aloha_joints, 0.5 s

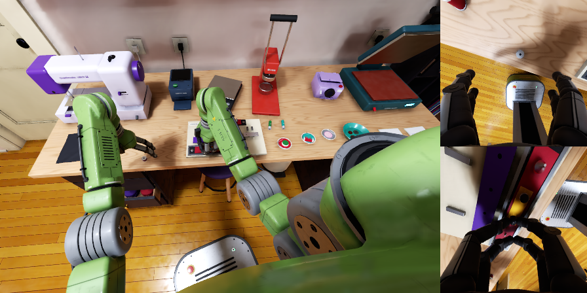R joints -5 -8 62 59 128 148 -58, 508 -128 43, -1 14 -99, -99 -10 -1, 9, tips 18 -13 146, 18 12 146, -18 6 144, -18 -7 144. L joints -6 -5 81 34 122 145 -141, 535 147 95, 0 0 -100, 0 -100 0, 126, tips 18 74 147, 18 -74 147, -18 -74 147, -18 74 147. Torso joints 615. Camera 99 -26 689, 51 -21 -84, -37 -93 0
[-0.113, -0.079, 1.419, 0.601, 2.136, 2.527, -2.464, 1.00, 0.018, 0.074, 0.147, 0.018, -0.074, 0.147, -0.018, -0.074, 0.147, -0.018, 0.074, 0.147, -0.083, -0.135, 1.076, 1.037, 2.235, 2.589, -1.019, 0.07, 0.018, -0.013, 0.146, 0.018, 0.012, 0.146, -0.018, 0.006, 0.144, -0.018, -0.007, 0.144, 0.615]

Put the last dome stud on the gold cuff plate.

[-0.113, -0.079, 1.420, 0.601, 2.135, 2.527, -2.464, 1.00, 0.018, 0.074, 0.147, 0.018, -0.074, 0.147, -0.018, -0.074, 0.147, -0.018, 0.074, 0.147, -0.107, -0.048, 0.776, 1.362, 2.163, 2.567, 0.152, 0.00, 0.018, -0.007, 0.144, 0.018, 0.003, 0.142, -0.018, 0.003, 0.143, -0.018, -0.004, 0.142, 0.615]
